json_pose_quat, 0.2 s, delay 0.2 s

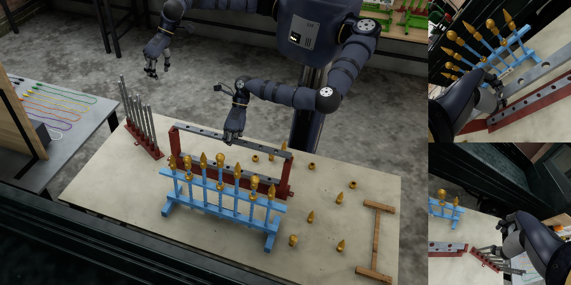R 661 -262 492, 0 0 -100, 100 0 0, 40, tips 15 20 125, 24 74 126, 6 74 125, -10 40 66, -21 39 59. L 559 -2 241, -1 0 -100, -93 -37 0, 20, tips 15 -29 124, 24 -65 125, 7 -65 126, -10 -42 56, -22 -42 51. Base. Camera 1343 652 1252, -51 -48 -71, -68 73 -1
{"right": {"position": [0.661, -0.262, 0.492], "rotation": [0.000, -0.707, -0.707, 0.000], "gripper": 0.040, "thumb": [0.015, 0.020, 0.125], "index": [0.024, 0.074, 0.126], "middle": [0.006, 0.074, 0.125], "ring": [-0.010, 0.040, 0.066], "little": [-0.021, 0.039, 0.059]}, "left": {"position": [0.559, -0.002, 0.241], "rotation": [0.000, -0.826, 0.563, 0.004], "gripper": 0.020, "thumb": [0.015, -0.029, 0.124], "index": [0.024, -0.065, 0.125], "middle": [0.007, -0.065, 0.126], "ring": [-0.010, -0.042, 0.056], "little": [-0.022, -0.042, 0.051]}, "base": [0.000, 0.000, 0.000]}

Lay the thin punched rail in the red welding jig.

{"right": {"position": [0.661, -0.261, 0.492], "thumb": [0.015, 0.019, 0.125], "middle": [0.006, 0.075, 0.125]}, "left": {"position": [0.558, -0.011, 0.233], "rotation": [-0.001, -0.825, 0.565, 0.001], "gripper": 0.005, "thumb": [0.018, -0.057, 0.113], "index": [0.022, -0.051, 0.121], "middle": [0.005, -0.050, 0.120], "ring": [-0.011, -0.042, 0.056]}}
